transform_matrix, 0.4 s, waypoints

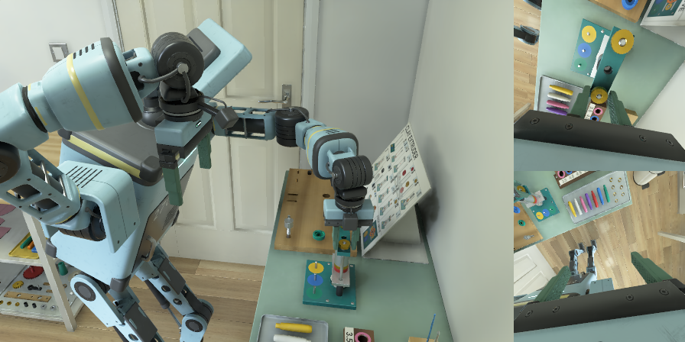R 328 -281 509, 0 0 -100, 0 -100 0, 110. L 580 -4 191, 0 0 -100, 97 26 0, 33. Base. Camera 633 -846 904, -27 81 -52, 95 30 -2
right matrix: 1.000 0.001 0.000 0.328 0.001 -1.000 0.001 -0.281 0.000 -0.001 -1.000 0.509; gripper: 0.110
left matrix: -0.262 0.965 0.003 0.580 0.965 0.262 -0.001 -0.004 -0.002 0.003 -1.000 0.191; gripper: 0.033
base: 0.000 0.000 0.000

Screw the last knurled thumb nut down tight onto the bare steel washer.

left matrix: -0.262 0.965 -0.004 0.580 0.965 0.262 -0.006 -0.004 -0.005 -0.005 -1.000 0.191; gripper: 0.000
